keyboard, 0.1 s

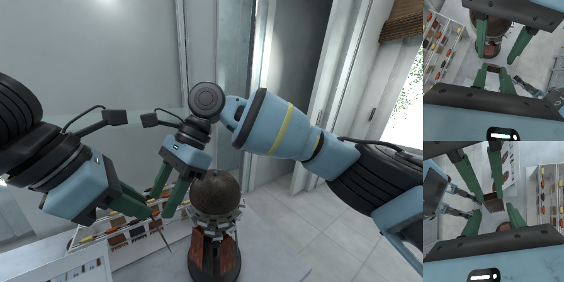R -96 203 219, -43 83 -35, -63 0 77, 55. L -126 193 195, 42 84 35, 64 0 -77, 27. Base. Camera 597, 0 34 94, 100 0 0

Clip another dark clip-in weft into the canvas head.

R> a3 f5 s2 L> x12
